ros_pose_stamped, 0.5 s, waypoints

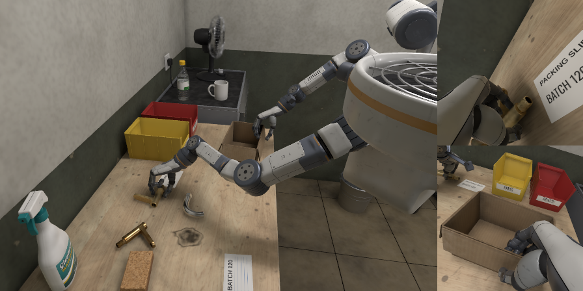R 494 12 995, -22 32 -92, 79 61 2, 21, tips 15 29 125, 21 65 125, 4 65 125, -12 65 122, -28 68 109. L 509 494 918, -19 37 -91, -70 -70 -14, 16, tips 14 -25 124, 15 -68 125, 6 -44 74, -10 -40 67, -21 -39 60. Camera -211 789 1587, 67 -52 -53, -60 -80 2
right_pose: {position: {x: 0.4936, y: 0.0123, z: 0.9955}, orientation: {x: -0.431, y: -0.880, z: -0.098, w: 0.173}}
right_gripper: {position: 0.0212}
right_thumb: {thumb_x: 0.0152, thumb_y: 0.0289, thumb_z: 0.1246}
right_index: {index_x: 0.0210, index_y: 0.0650, index_z: 0.1255}
right_middle: {middle_x: 0.0040, middle_y: 0.0650, middle_z: 0.1253}
right_ring: {ring_x: -0.0124, ring_y: 0.0655, ring_z: 0.1219}
right_little: {little_x: -0.0277, little_y: 0.0680, little_z: 0.1094}
left_pose: {position: {x: 0.5091, y: 0.4936, z: 0.9181}, orientation: {x: -0.909, y: 0.359, z: 0.160, w: 0.141}}
left_gripper: {position: 0.0160}
left_thumb: {thumb_x: 0.0144, thumb_y: -0.0248, thumb_z: 0.1242}
left_index: {index_x: 0.0152, index_y: -0.0682, index_z: 0.1253}
left_middle: {middle_x: 0.0062, middle_y: -0.0435, middle_z: 0.0744}
left_ring: {ring_x: -0.0100, ring_y: -0.0401, ring_z: 0.0666}
left_little: {little_x: -0.0214, little_y: -0.0390, little_z: 0.0599}

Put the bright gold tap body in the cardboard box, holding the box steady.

right_pose: {position: {x: 0.4936, y: 0.0123, z: 0.9935}, orientation: {x: -0.431, y: -0.880, z: -0.098, w: 0.173}}
right_gripper: {position: 0.0000}
right_thumb: {thumb_x: 0.0162, thumb_y: 0.0429, thumb_z: 0.1211}
right_index: {index_x: 0.0210, index_y: 0.0558, index_z: 0.1234}
right_middle: {middle_x: 0.0040, middle_y: 0.0593, middle_z: 0.1244}
right_ring: {ring_x: -0.0125, ring_y: 0.0580, ring_z: 0.1219}
right_little: {little_x: -0.0278, little_y: 0.0592, little_z: 0.1094}
left_pose: {position: {x: 0.5098, y: 0.4925, z: 0.9147}, orientation: {x: -0.909, y: 0.360, z: 0.160, w: 0.140}}
left_gripper: {position: 0.0000}
left_thumb: {thumb_x: 0.0201, thumb_y: -0.0670, thumb_z: 0.1052}
left_index: {index_x: 0.0225, index_y: -0.0271, index_z: 0.1054}
left_middle: {middle_x: 0.0063, middle_y: -0.0435, middle_z: 0.0696}
left_ring: {ring_x: -0.0100, ring_y: -0.0401, ring_z: 0.0613}
left_little: {little_x: -0.0204, little_y: -0.0400, little_z: 0.0552}
